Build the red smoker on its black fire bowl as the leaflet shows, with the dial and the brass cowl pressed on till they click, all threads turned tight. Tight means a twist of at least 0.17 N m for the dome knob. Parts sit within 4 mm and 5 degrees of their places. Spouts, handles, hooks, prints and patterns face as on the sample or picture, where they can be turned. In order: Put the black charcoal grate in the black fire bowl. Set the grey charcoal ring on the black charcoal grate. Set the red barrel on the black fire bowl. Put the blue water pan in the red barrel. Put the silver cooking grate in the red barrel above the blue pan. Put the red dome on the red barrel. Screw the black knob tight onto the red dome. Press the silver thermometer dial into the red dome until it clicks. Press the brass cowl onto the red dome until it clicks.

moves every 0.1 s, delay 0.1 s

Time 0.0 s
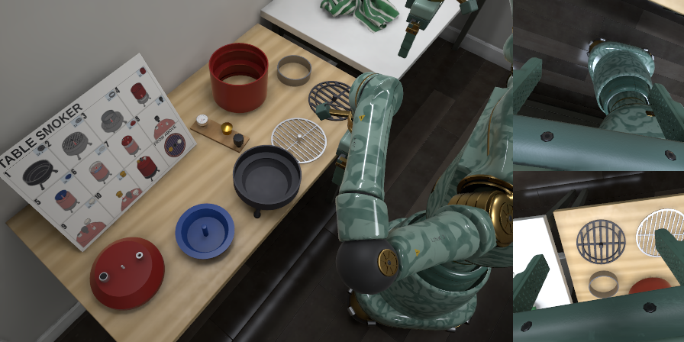C558 R595665444501600500443501418110e652625486 L551684368499600501557500582110e540645299

hold
B501501500
B503504501
R500500500 L500500500 B506508502
R499500499 L499500499 B509513502
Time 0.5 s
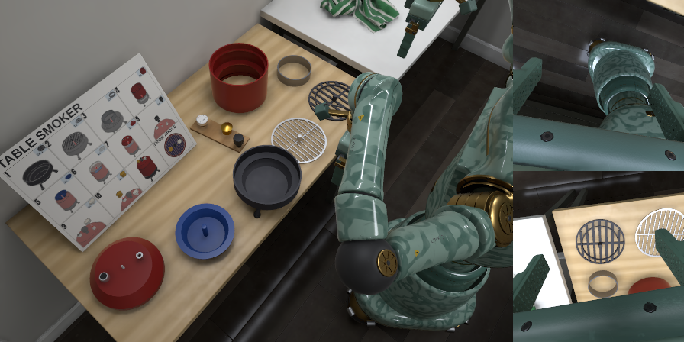C558 R594665443501600500443500418110e651625485 L550684368499600501556500583110e539645298

B512517503
B515521504
B518524505
B520527505
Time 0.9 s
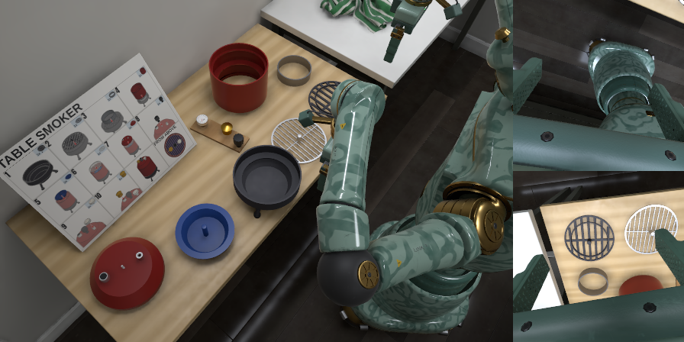C558 R582665439501600500444500417110e638625481 L539684362499600501555500583110e528645293

B522529506
B523532506
B524534506
B526535507
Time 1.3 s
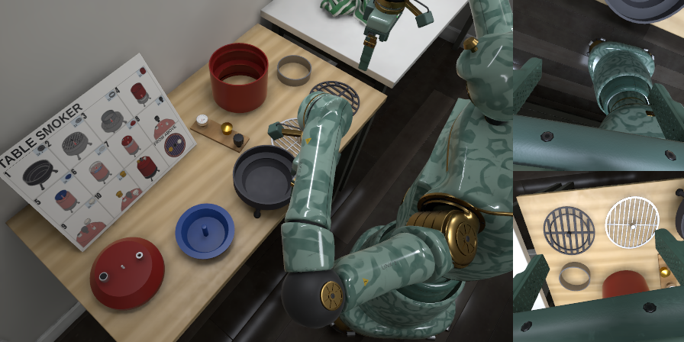C558 R565665432501600500446500416110e620625475 L523684355499600501554500584110e514645285

B526536507
B526536507
B526536507
B526535507
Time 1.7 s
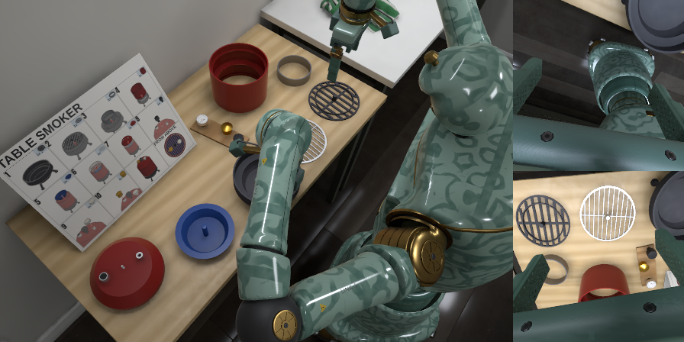C558 R545665423501600500448501415110e599625468 L505684345499600501552500585110e497645275

B525534506
B524532506
B522530506
B520527505
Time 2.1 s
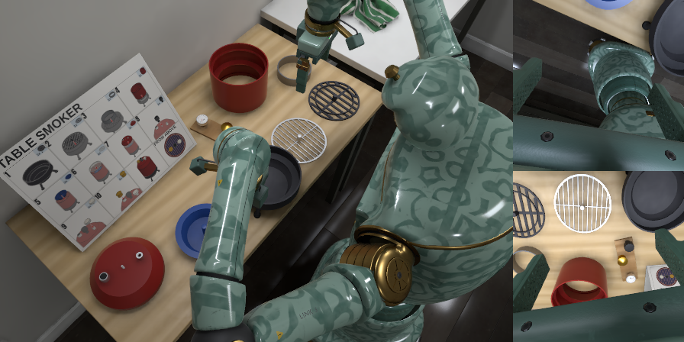C558 R529665416501600500449501414110e585625463 L490684337500600501551500586110e486645268

B517524505
B515521504
B513517503
B510513502
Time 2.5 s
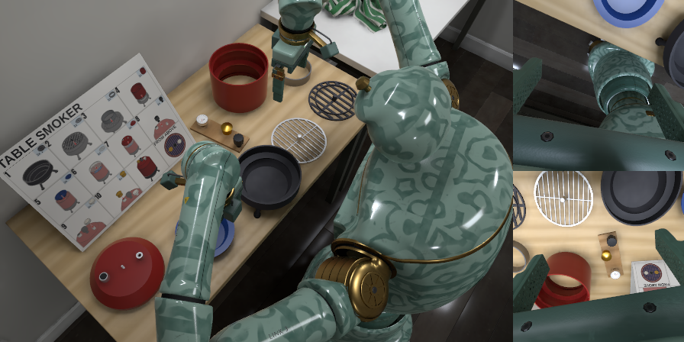C558 R517665410501600500450501413110e571625457 L479684331500600501550500587110e475645261

B506509502
B503505501
hold
hold
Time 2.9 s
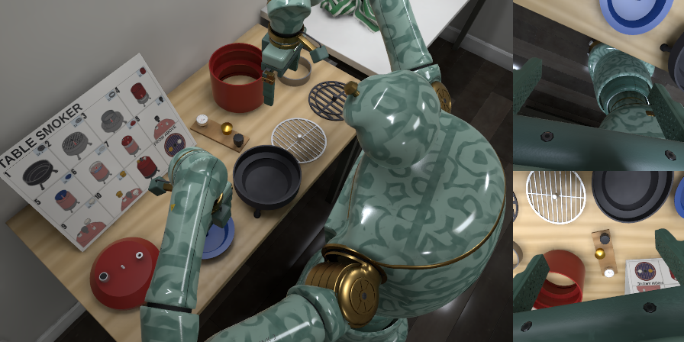C558 R513665408501600500451501413110e566625455 L475684329500600501549500587110e470645259

hold
hold
hold
L501499500
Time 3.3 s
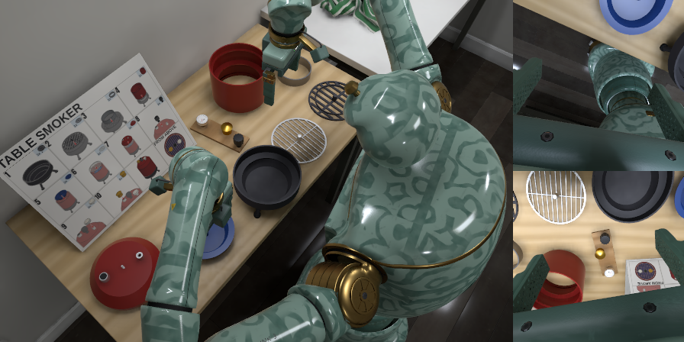C558 R513665408501600500451501413110e566625455 L475684329499600501549500587110e470645259

R500500500 L501497500
Re500497501 L501494499e504490498
Re501495501 L501491499e505486498
R502500500e501494501 L501488499e505485499
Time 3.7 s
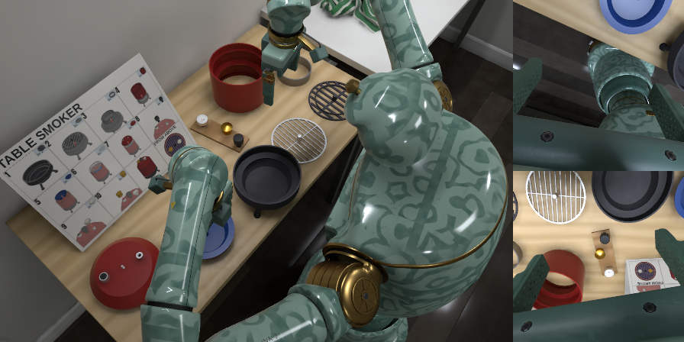C558 R513665408501600500451500413110e566625455 L475682329499600501549500587110e471644258

Re501494502 L501487500e504484499
R499501500e501492501 L500484501e505481499
Re501491501 L501482500e505480499
Re501491501 L501481499e506479499
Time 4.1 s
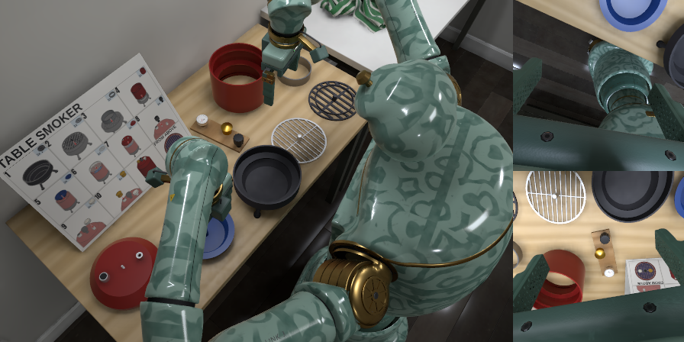C558 R513666408501600500451501413110e566621455 L476675329500600501549500587110e474634258

Re501491502 L500480499e506478499
Re501491502 L500479500e505478499
Re501489501 L501478500e505477500
Re501489501 L501478500e506476499
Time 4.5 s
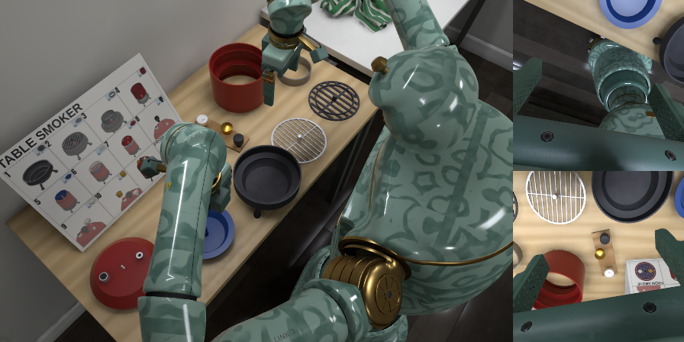C558 R513666408501600500451501413110e567616456 L476666329500600501549499587110e476624258

Re501489501 L500479500e506476499
Re501490501 L500479500e505477500
Re501490501 L500480500e505478500
R500499500e501490500 L500481500e504479499
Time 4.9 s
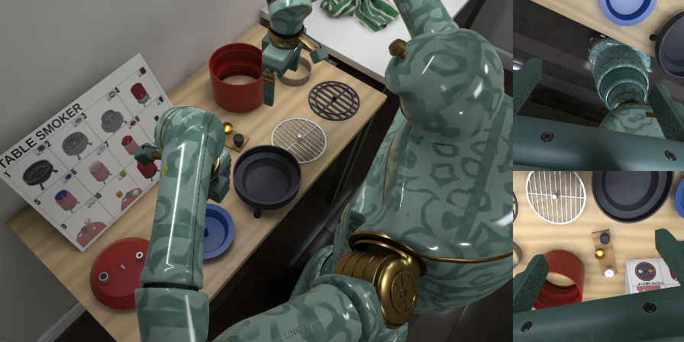C558 R513666408501600500451501413110e567612456 L476657329500600501549500587110e479614258

Re500490500 L500483500e504480499
Re500490500 L500485500e503481499
R501499500e500491500 L500487500e502483500
Re500493500 L501489500e502487500
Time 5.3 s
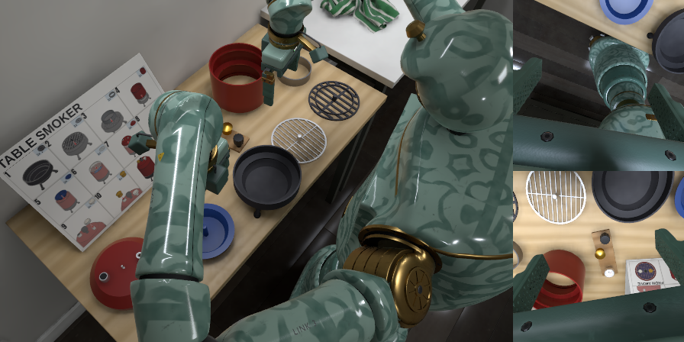C558 R513665408501600500451501413110e567607456 L475650329500600501549500587110e480606257

L501492500e502491500
R500499500 L500494500e502493500
hold
hold
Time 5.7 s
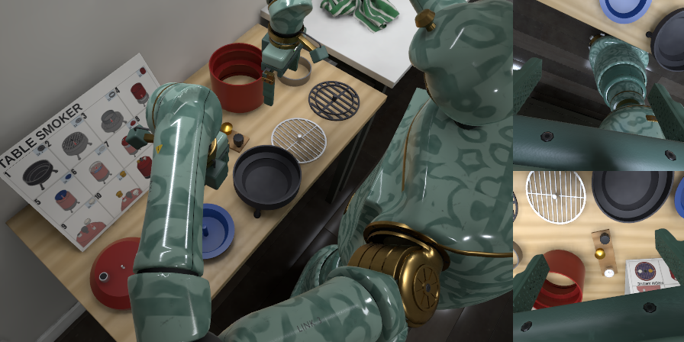C558 R513665408501600500451500413110e567606456 L475648329500600501549500587110e481603257

hold
hold
R506506507500503500460
R512515515500505500460
R517525524500508500460
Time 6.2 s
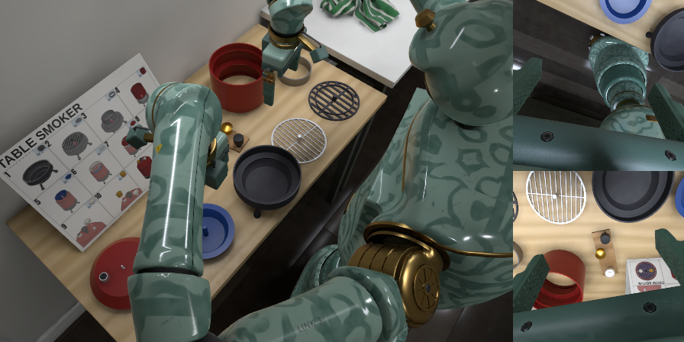C558 R514666409501600500449501414105e568607457 L475648329500600501549499587110e481603257

R521531530500510500462
R523534532500510500500 L500500500
R523534532500510501500
R524534532500511500500
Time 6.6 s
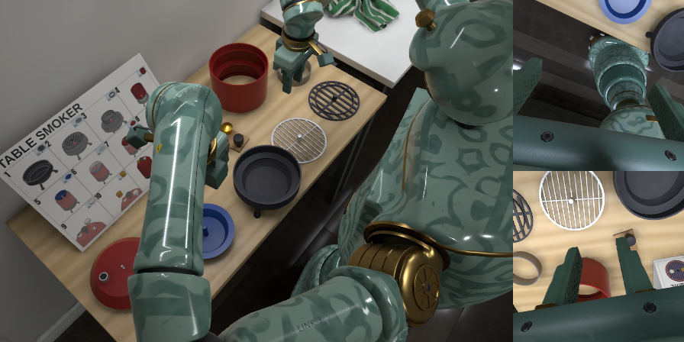C558 R523681423501600500437500422036e583618467 L475648329500600501549499587110e481603257

R524534531501511500500
R523534531501511500500
R524534531500511500500
R525534531500511500500
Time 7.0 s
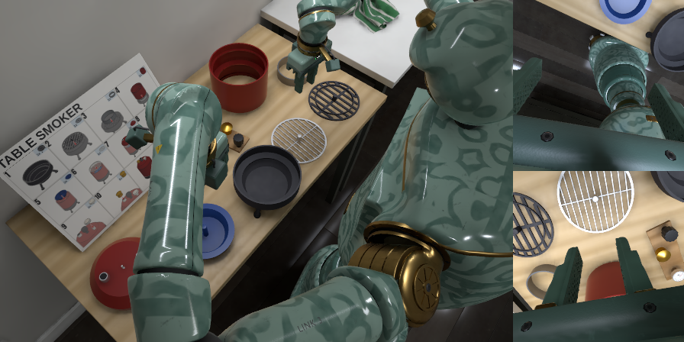C558 R534696436500600500425500434036e597627471 L475648329500600501549499587110e481603257

R525534531501511500500
R525534531501511500500
R526534530500510500500
R526533530500510500500
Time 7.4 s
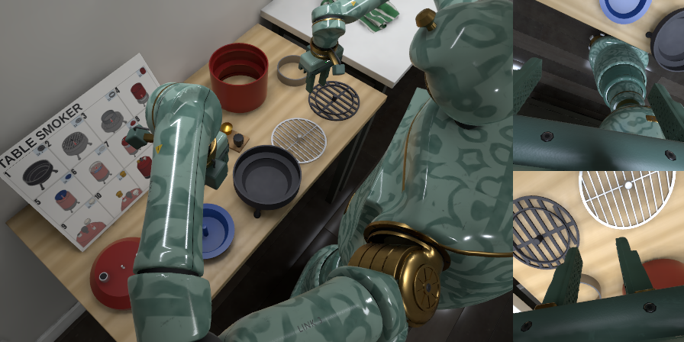C558 R545712449500600500415500447036e611634472 L475648329500600501549499587110e481603257

R526534531501511500500
R526534531501511500500
R526533530500511500500
R525532529500510501500
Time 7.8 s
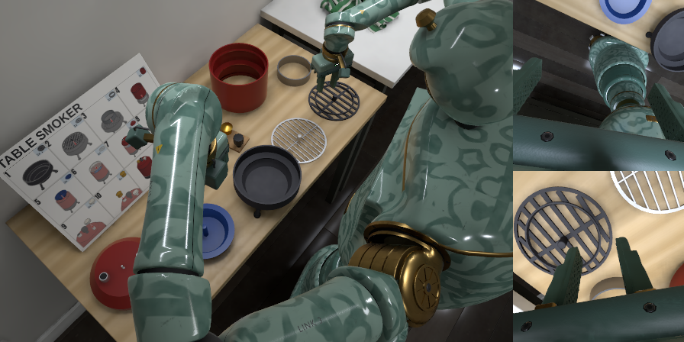C558 R556727462500600500408500461036e621639470 L475648329500600501549499587110e481603257

R523530526501509500500
R518522519501507500500
R511513512501505500500
R505506506
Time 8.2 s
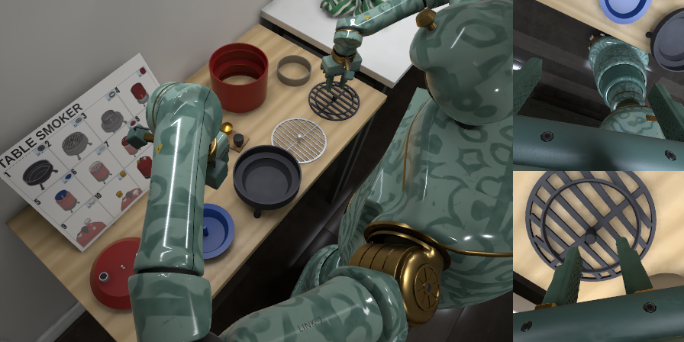C558 R564737471500600500404500472036e624641469 L475648329500600501549499587110e481603257

hold
hold
hold
hold
hold
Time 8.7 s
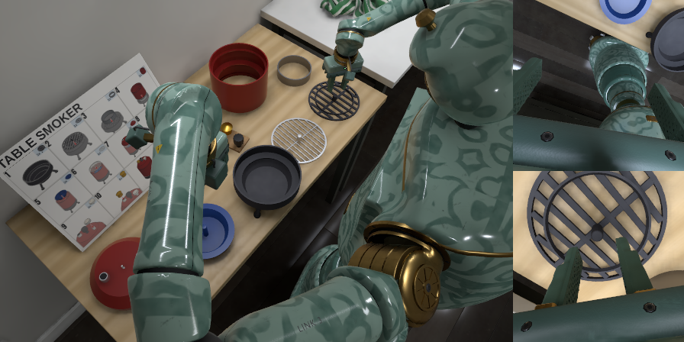C558 R566739473500600500403500474036e624641469 L475648329500600501549500587110e481603257

hold
R500499500
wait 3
R501507498
R502515497
R502520498
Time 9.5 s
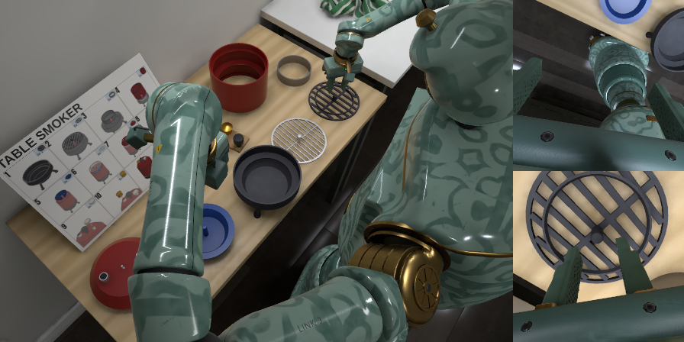C558 R566742472500600500403500474036e623642469 L475648329500600501549500587110e481603257

R501521499
R501518499
R501513499
R500507500
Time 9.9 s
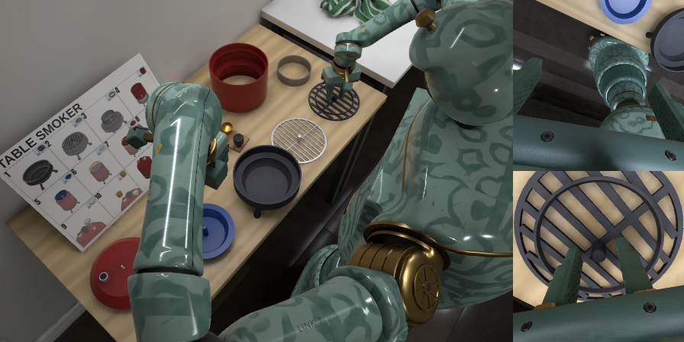C558 R566750472500600500403501474036e619645470 L475648329500600501549500587110e481603257

hold
hold
R500499500500500500464
hold
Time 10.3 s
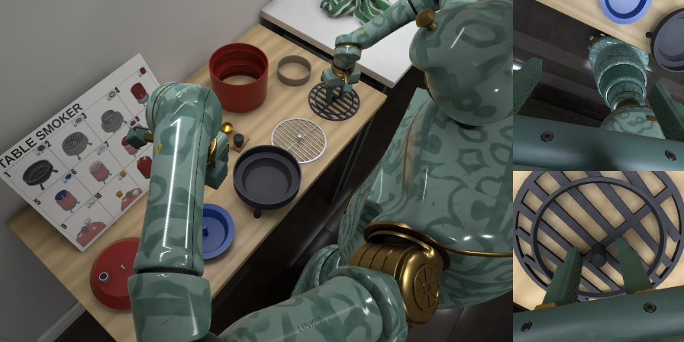C558 R566751472500600500403500474022e618645470 L475648329500600501549500587110e481603257

hold
hold
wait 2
R500490499500503500500
R499480497500507501500
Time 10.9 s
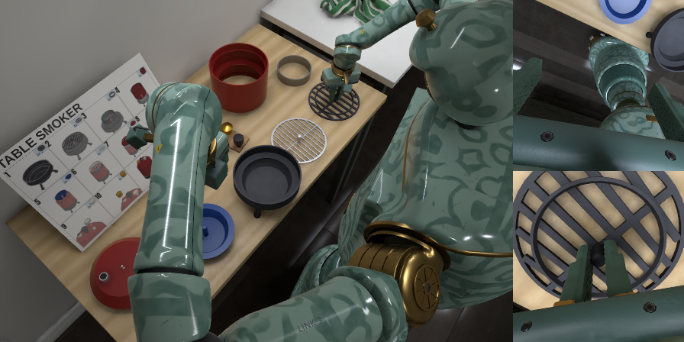C558 R566749472501600500403501475014e619645470 L475648329500600501549500587110e481603257

R495473493500512501500
R492470487500516500500
R488473483500518500500
R485477480499518500500
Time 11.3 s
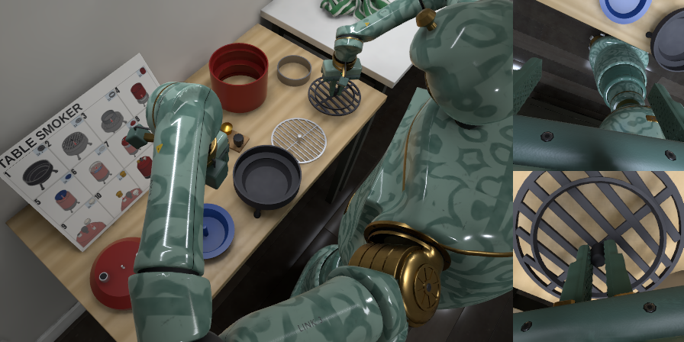C558 R563738468500600501400500497014e623642469 L475648329500600501549500587110e481603257

R485481478499517500500
R484482477500517500500
R484484476500518501500
R484485476500518501500
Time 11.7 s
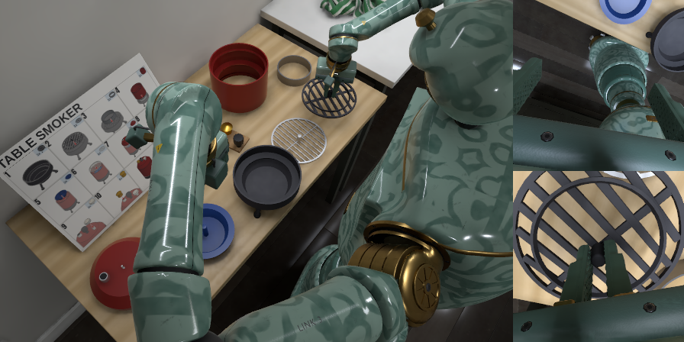C558 R556731458500600500403500524014e619642470 L475648329500600501549500587110e481603257

R483486475500517500500
R483487475499517500500
R482488475499518500500
R483488475500518500500
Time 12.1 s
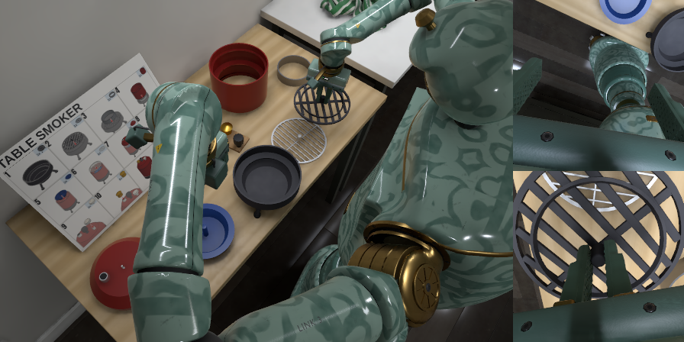C558 R549727449500600500411500546014e613642471 L475648329500600501549500587110e481603257

R483488474500517501500e475500500
R483489474500517501500e475499500
R482490474500518500500e473501499
R482490474499518500500e474502498
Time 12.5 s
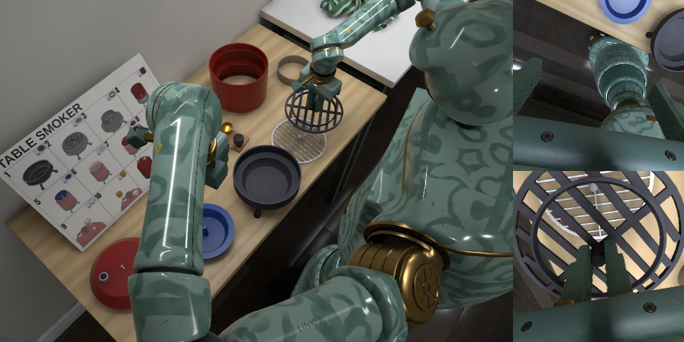C558 R542723438500600501427500568014e602642472 L475648329500600501549500587110e481603257

R483491474499517500500
R483492474500517500500
R483493474500518500500
R482494474500518501500
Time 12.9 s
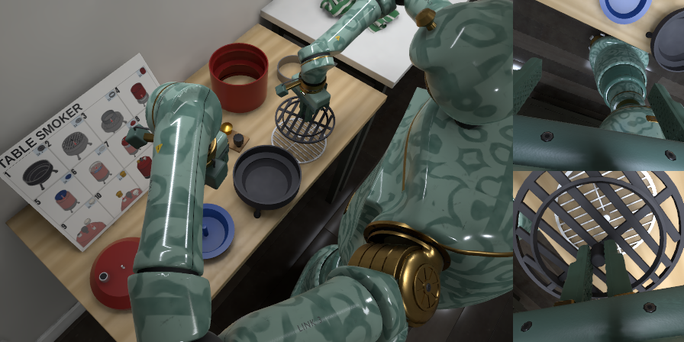C558 R533719426501600500451500587014e587645469 L475648329500600501549500587110e481603257

R482496473500517501500
R483497473500517500500
R483498474499517500500
R483499473499518500500
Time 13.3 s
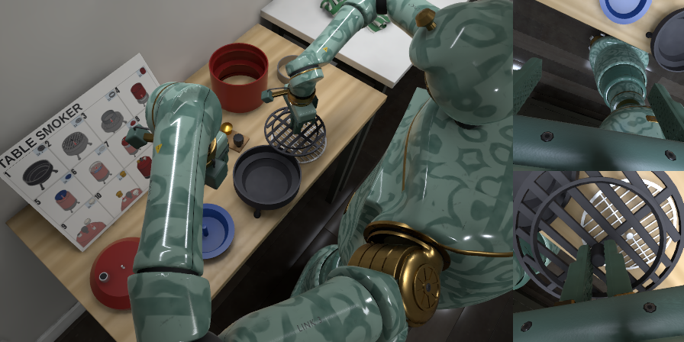C558 R525719414501600500476500597014e574649465 L475648329500600501549500587110e481603257

R482500473500518501500
R482500474500517501500
R483501474500517500500
R483501473500517500500
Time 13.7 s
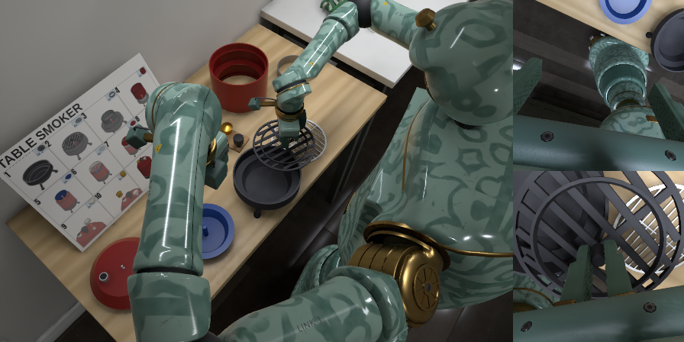C558 R517720403501600500503500600014e563653458 L475648329500600501549500587110e481603257

R483502473500517501500
R484502474500517500500
R486501479499514500500
R490500485500510501500
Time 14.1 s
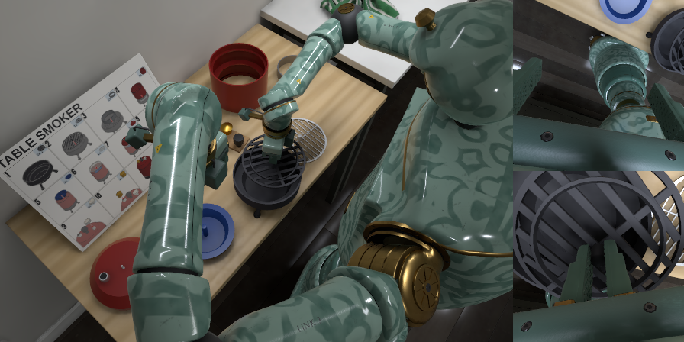C558 R510721393501600500527500596014e554658449 L475648329500600501549500587110e481603257

R495500492500506501500
R499499497
hold
hold
R498500494500499499500
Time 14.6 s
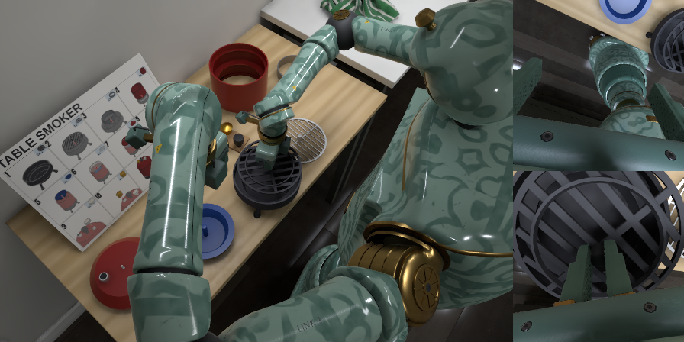C558 R508722390500600500532500595014e552659447 L475648329500600501549500587110e481603257

R496503489
R497507492
R500511497
R501515500
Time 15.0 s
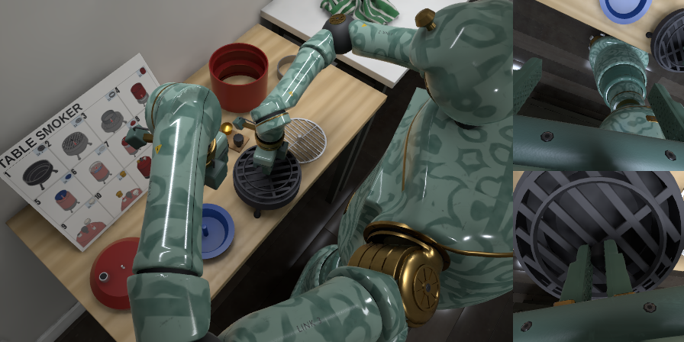C558 R507725387501600500531500595014e550661444 L475648329500600501549499587110e481603257

R501518500
R500517499
R501514499
R501507500
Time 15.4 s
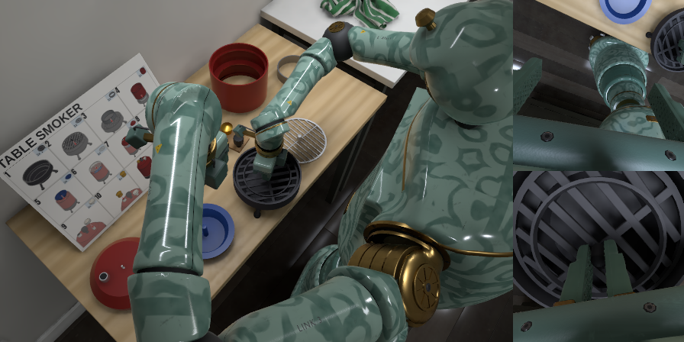C558 R507733387501600500531500595014e551666443 L475648329500600501549499587110e481603257

hold
R501499500
hold
R501501500500500500514
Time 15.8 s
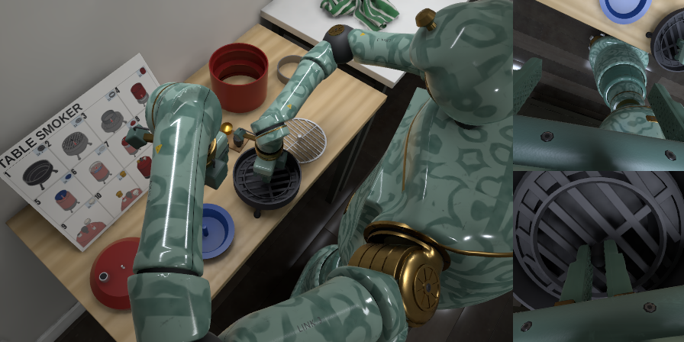C558 R507734387501600500531500595014e551666443 L475648329500600501549499587110e481603257

hold
hold
R500499500
R500497500 L500501500500501500460
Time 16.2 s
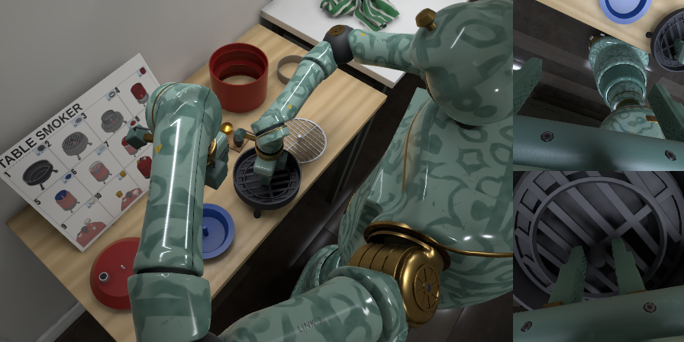C558 R507734387501600500531500595028e551666443 L475648329500600501549499587110e481603257

R500487500 L495511498500504500460
R501475501500501500497 L490524496500508500460
R502464509 L484537494500513500466
R504460521500502500500 L479546493500517500500
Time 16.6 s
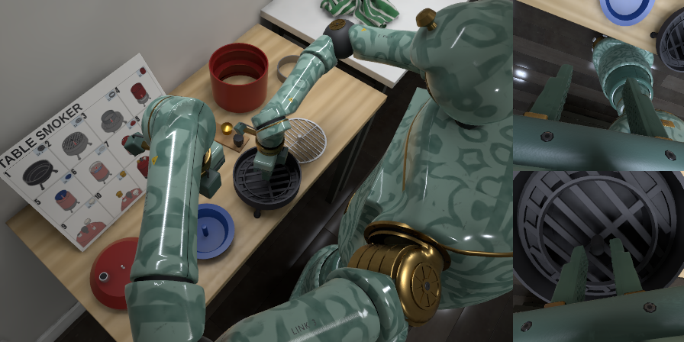C558 R507725389500600500532500595025e551660446 L471657327500600501559500581036e478610256

R507469537500503500500 L478551493499518500500
R509483550 L478551493499518500500
R510496555500502499500 L478549493500518500500
R510504556500503500500 L479546493501517500500
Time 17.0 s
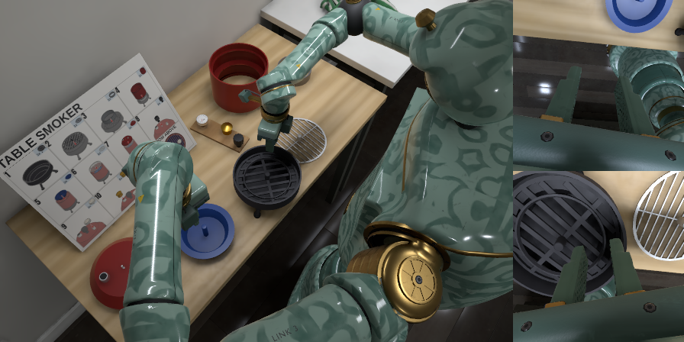C558 R510716405500600500535500594025e559654455 L462677325501600499576500564036e475621255

R510508556500503500500 L484535494501513501500
R510511556501503500500 L490522496500508501500
R511513556501503500500 L496510499500504501500
R511514555500503500500
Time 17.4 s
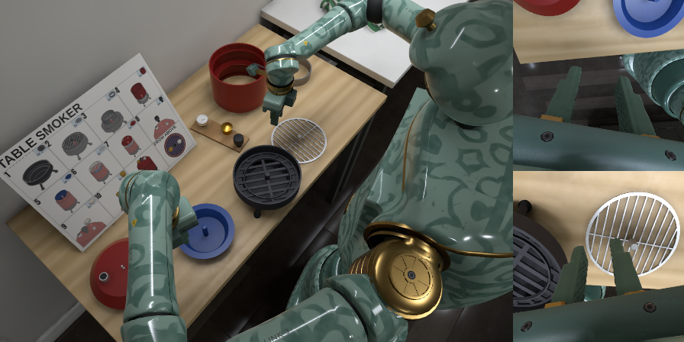C558 R515721432500600500540500592025e578652466 L456690323500600500586500550036e474630254

R510514554500503500500
R509514554501503500500
R510514554501503500500
R510514554501503500500
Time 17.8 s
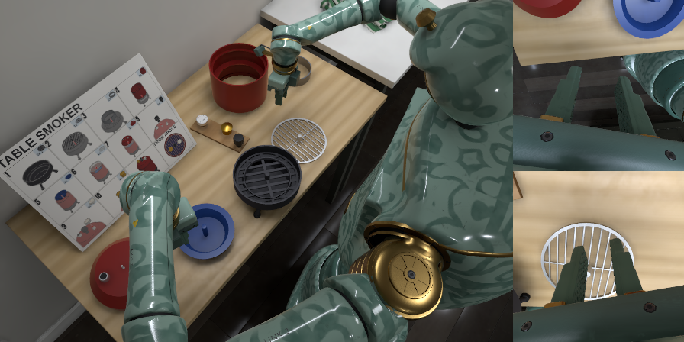C558 R520728456501600500544500590025e588653468 L456690323500600500586500550036e474630254

R509514554500503500500
R510515554500503501500
R510515553501503501500
R509513549501503500500
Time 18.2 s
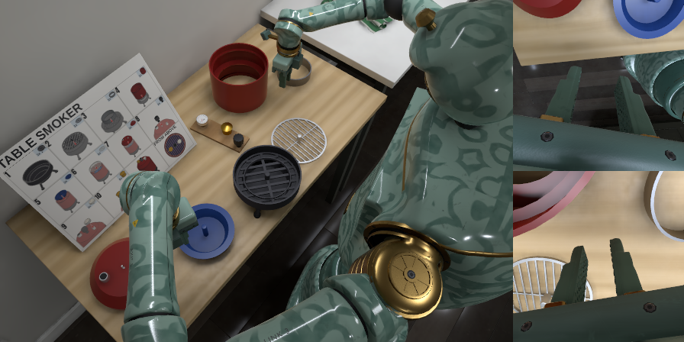C558 R524734479500600499548501588025e591654469 L456690323500600500586500550036e474630254

R506510538
R503506524501501500500
R502502511
hold
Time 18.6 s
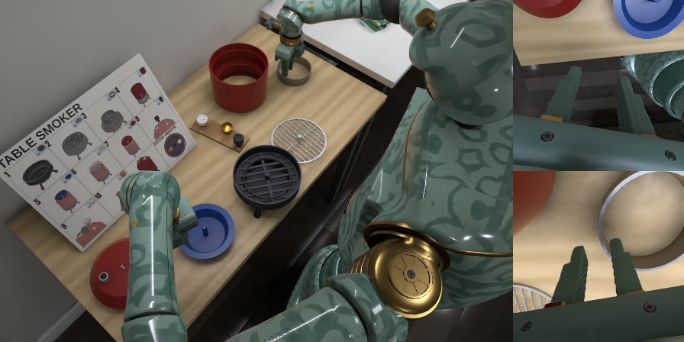C558 R526737491500600500549500587025e589656468 L456690323500600500586500550036e474630254

R500500500
hold
hold
R501508498
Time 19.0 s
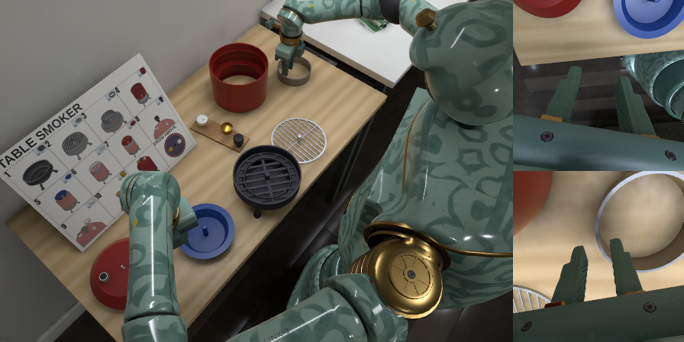C558 R526737491500600500549500587025e589656468 L456690323500600500586500550036e474630254

R501516498
R501521499
R501521499
R501519499
